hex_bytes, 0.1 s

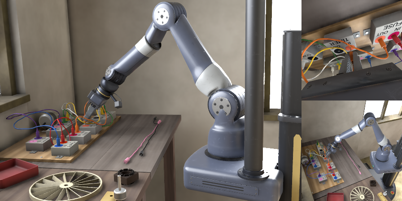R -279 377 1537, -60 79 12, -20 0 -98, 11. Base. Camera 458, -1 20 98, 100 4 0

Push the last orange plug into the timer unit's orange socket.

82A80383480480C7FCFFF800800800
